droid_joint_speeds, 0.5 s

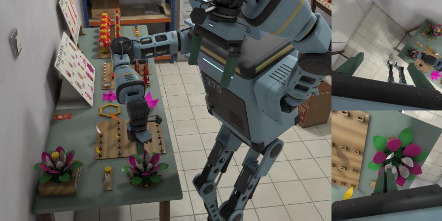R joints 105 25 -108 104 -97 73 74, 433 -90 114, 0 -1 -100, -10 99 -1, 4. L joints -6 147 60 62 127 -113 25, 446 319 687, 21 0 -98, 0 -100 0, 110. Torso joints 471. Base. Camera 898 867 1084, -42 -69 -59, -85 52 0

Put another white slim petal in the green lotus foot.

[-0.03, -0.01, -0.02, -0.01, -0.04, -0.02, 0.01, 1.00, 0.00, 0.00, 0.00, 0.00, 0.00, 0.00, 0.00, 0.00, 0.000, 0.000, 0.000, 0.000]
